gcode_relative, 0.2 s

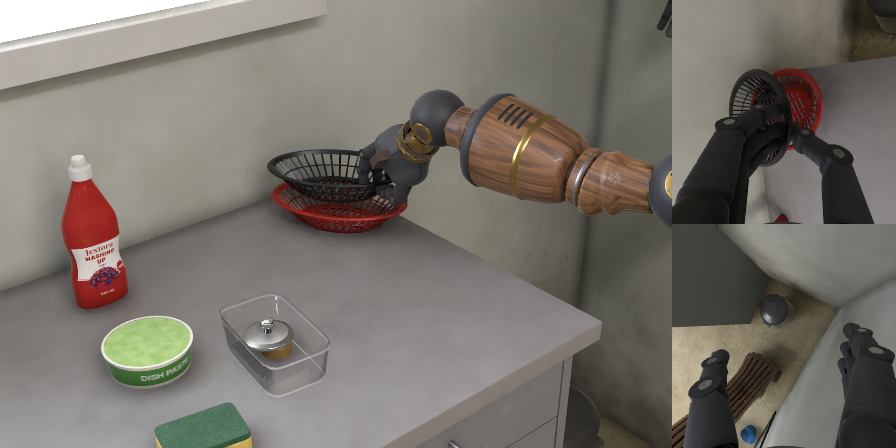R 693 -251 204, 15 36 -92, 50 -83 -24, 126, tips 0 -75 145, 23 74 147, 0 74 147, -23 74 147. L 707 473 98, 70 -15 -70, -68 13 -72, 0, tips 0 10 144, 23 -10 147, 0 -6 146, -23 -8 146. Camera -277 1297 702, 71 -53 -47, -61 -79 -3

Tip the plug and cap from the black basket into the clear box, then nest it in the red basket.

T1 G91 G1 X-1.5 Y-1.9 Z0.2
T2 G91 G1 X2.8 Y-2.3 Z-18.3 A-0.2 B-1.3 C0.0 S0.0
